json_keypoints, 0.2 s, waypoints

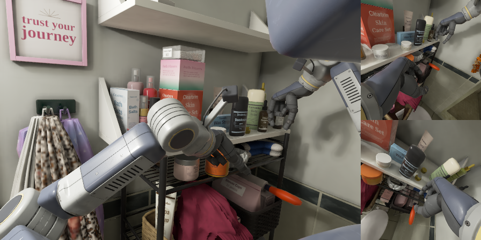R 575 -267 1561, -1 6 -100, 95 30 1, 19, tips 15 23 124, 15 71 125, 6 43 74, -10 40 66, -22 39 59. L 416 -72 1496, -3 -76 -65, -98 14 -12, 25, tips 15 -19 125, 15 -75 126, 6 -44 74, -10 -40 66, -22 -39 59. Camera -29 164 1681, 96 -19 -19, -18 -98 6
{"right": {"points": [577.2, -274.9, 1680.3, 556.7, -273.2, 1560.5, 594.1, -261.2, 1560.7], "thumb": [14.7, 22.9, 124.1], "index": [15.3, 71.1, 125.1], "middle": [6.5, 43.3, 74.0], "ring": [-9.8, 39.9, 66.1], "little": [-21.5, 38.7, 59.4]}, "left": {"points": [420.0, 18.8, 1574.8, 394.1, -68.8, 1493.9, 438.0, -75.3, 1499.1], "thumb": [15.1, -19.5, 124.7], "index": [14.9, -74.6, 125.5], "middle": [6.3, -43.6, 74.2], "ring": [-9.9, -39.9, 66.0], "little": [-21.6, -39.5, 59.4]}}

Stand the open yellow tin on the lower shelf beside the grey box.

{"right": {"points": [573.5, -277.4, 1680.4, 552.6, -275.8, 1560.6, 589.8, -263.9, 1560.6], "thumb": [14.9, 23.2, 124.2], "index": [15.2, 70.9, 125.0], "middle": [5.7, 43.4, 73.7], "little": [-21.4, 38.6, 59.4]}, "left": {"points": [420.0, 18.9, 1574.7, 394.1, -68.8, 1493.8, 438.1, -75.2, 1499.1], "thumb": [14.8, -19.2, 124.7], "index": [14.8, -74.9, 125.5], "middle": [6.3, -43.7, 74.5], "ring": [-9.9, -40.3, 65.9], "little": [-21.2, -39.5, 58.9]}}
